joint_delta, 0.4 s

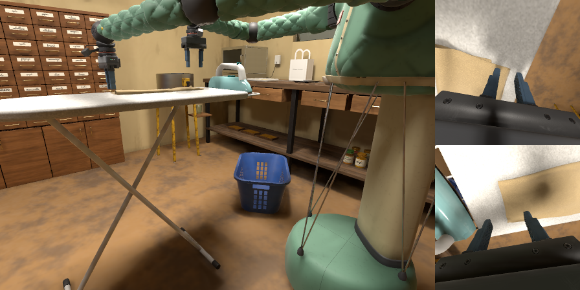R joints 85 48 -85 109 87 -93 -74, 745 -205 995, 1 0 -100, 71 71 0, 60. L joints 84 4 -87 36 85 -86 80, 1060 5 906, -1 -1 -100, 74 -67 0, 28. Torso joints 667. Camera 485 985 981, 12 -94 -31, -99 -12 0

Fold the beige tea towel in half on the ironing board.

R500499500499500500500500 L493499500498494508499497
